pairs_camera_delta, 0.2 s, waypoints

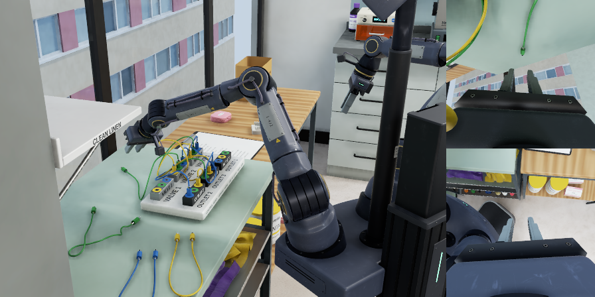R 408 -137 1745, -36 83 43, 17 -39 90, 30. L -299 1 1730, -48 47 74, -80 10 -59, 28. Base. Camera 788, -1 -92 -40

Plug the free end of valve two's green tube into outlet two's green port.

R: position x=+0 y=+0 z=+0 | L: position x=-16 y=+29 z=+25 rotation rx=+6.5 ry=-5.0 rz=-8.8 | base forward=+0 left=-1 turn_left=+0.0
